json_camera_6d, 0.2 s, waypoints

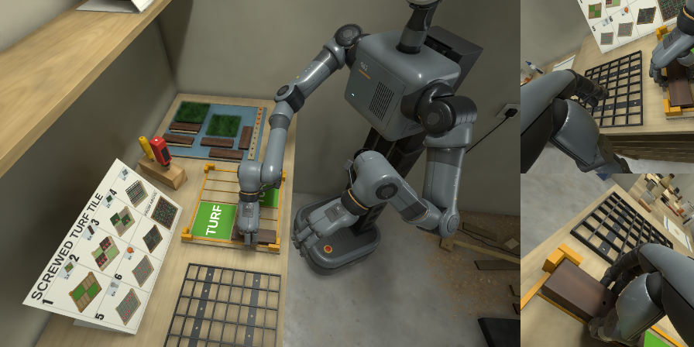R -23 202 891, 2 64 77, -11 76 -63, 43, tips 17 17 123, 26 77 125, 6 77 124, -14 43 57. L 150 157 690, 0 63 77, 93 -29 24, 96, tips 17 13 122, 29 -106 123, 6 -107 125, -18 -107 121. Base. Camera 1726, 0 -63 -77
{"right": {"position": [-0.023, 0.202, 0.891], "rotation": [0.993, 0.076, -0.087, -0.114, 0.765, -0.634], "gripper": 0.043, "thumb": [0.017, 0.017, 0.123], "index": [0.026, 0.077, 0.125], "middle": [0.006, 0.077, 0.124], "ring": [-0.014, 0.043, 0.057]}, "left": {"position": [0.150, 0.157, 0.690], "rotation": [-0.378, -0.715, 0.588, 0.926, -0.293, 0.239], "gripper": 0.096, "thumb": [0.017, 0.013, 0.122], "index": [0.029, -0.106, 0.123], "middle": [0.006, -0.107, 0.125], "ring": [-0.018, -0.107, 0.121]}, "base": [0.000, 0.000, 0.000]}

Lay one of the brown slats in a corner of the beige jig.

{"right": {"position": [-0.022, 0.208, 0.897], "rotation": [0.993, 0.077, -0.086, -0.114, 0.765, -0.634], "gripper": 0.028, "thumb": [0.018, 0.030, 0.121], "index": [0.025, 0.070, 0.124], "middle": [0.006, 0.071, 0.123], "ring": [-0.014, 0.043, 0.057]}, "left": {"position": [0.150, 0.157, 0.690], "rotation": [-0.378, -0.715, 0.588, 0.926, -0.293, 0.239], "gripper": 0.096, "thumb": [0.017, 0.013, 0.122], "index": [0.029, -0.106, 0.123], "middle": [0.006, -0.107, 0.125], "ring": [-0.018, -0.107, 0.121]}, "base": [0.000, 0.000, 0.000]}
